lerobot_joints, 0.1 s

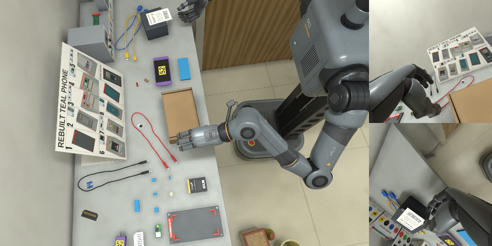R joints 51 109 -85 111 -52 6 -33, 572 -389 938, 96 26 -7, -7 -2 -100, 19, tips 16 29 124, 25 65 124, 6 65 124, -14 65 121. L joints 6 44 -8 133 11 -70 56, 575 269 1004, 47 -14 -87, -87 -26 -42, 52, tips 17 -12 123, 27 -81 125, 6 -81 124, -16 -81 121. Torso joints 604. Base. Camera 574 501 1792, 2 -34 -94, -100 6 -4
{"right_j1.pos": 51.4, "right_j2.pos": 109.2, "right_j3.pos": -84.7, "right_j4.pos": 110.8, "right_j5.pos": -51.8, "right_j6.pos": 5.6, "right_j7.pos": -32.8, "right_grip.pos": 20, "right_thumb_x.pos": 16.4, "right_thumb_y.pos": 29.1, "right_thumb_z.pos": 123.6, "right_index_x.pos": 25.1, "right_index_y.pos": 64.9, "right_index_z.pos": 124.4, "right_middle_x.pos": 5.6, "right_middle_y.pos": 65.1, "right_middle_z.pos": 124.5, "right_ring_x.pos": -14.2, "right_ring_y.pos": 65.3, "right_ring_z.pos": 121.0, "left_j1.pos": 6.0, "left_j2.pos": 43.6, "left_j3.pos": -8.3, "left_j4.pos": 132.9, "left_j5.pos": 11.5, "left_j6.pos": -69.7, "left_j7.pos": 55.6, "left_grip.pos": 54, "left_thumb_x.pos": 16.8, "left_thumb_y.pos": -12.5, "left_thumb_z.pos": 123.3, "left_index_x.pos": 26.6, "left_index_y.pos": -80.7, "left_index_z.pos": 124.8, "left_middle_x.pos": 5.6, "left_middle_y.pos": -80.8, "left_middle_z.pos": 124.3, "left_ring_x.pos": -15.6, "left_ring_y.pos": -80.9, "left_ring_z.pos": 121.0, "t1.pos": 604.0, "forward.pos": 0.0, "left.pos": 0.0, "turn_left.pos": 0.0}

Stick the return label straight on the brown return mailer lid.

{"right_j1.pos": 52.4, "right_j2.pos": 107.5, "right_j3.pos": -84.9, "right_j4.pos": 109.0, "right_j5.pos": -55.1, "right_j6.pos": 6.3, "right_j7.pos": -29.4, "right_grip.pos": 20, "right_thumb_x.pos": 16.4, "right_thumb_y.pos": 28.8, "right_thumb_z.pos": 123.6, "right_index_x.pos": 24.7, "right_index_y.pos": 65.0, "right_index_z.pos": 124.3, "right_middle_x.pos": 5.6, "right_middle_y.pos": 64.7, "right_middle_z.pos": 124.6, "right_ring_x.pos": -14.6, "right_ring_y.pos": 65.2, "right_ring_z.pos": 121.0, "left_j1.pos": 6.1, "left_j2.pos": 43.6, "left_j3.pos": -8.4, "left_j4.pos": 132.8, "left_j5.pos": 11.4, "left_j6.pos": -69.7, "left_j7.pos": 55.6, "left_grip.pos": 54, "left_thumb_x.pos": 16.9, "left_thumb_y.pos": -12.1, "left_thumb_z.pos": 123.3, "left_index_x.pos": 26.5, "left_index_y.pos": -80.9, "left_index_z.pos": 124.8, "left_middle_x.pos": 5.6, "left_middle_y.pos": -80.9, "left_middle_z.pos": 124.3, "left_ring_x.pos": -15.5, "left_ring_y.pos": -81.1, "left_ring_z.pos": 121.0, "t1.pos": 604.0, "forward.pos": 0.0, "left.pos": 0.0, "turn_left.pos": 0.0}
